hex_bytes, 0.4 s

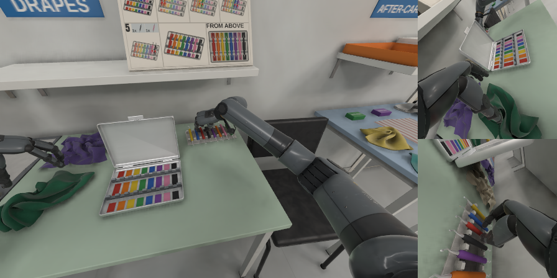R -32 418 610, -15 87 47, -99 -17 -1, 5, tips 17 31 124, 25 61 125, 6 44 75, -13 40 67. L -484 333 278, 1 100 -1, -73 0 -69, 94, tips 17 9 123, 29 -102 125, 6 -102 125, -18 -102 121. Base. Head -8 38. Camera 1244, 0 62 79, 100 0 0

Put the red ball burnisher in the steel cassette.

8067F086B800800800F8B80180D8007FE7F4800800800800800800800800800800800800800053800800800800800800800800800800800800800800800800800
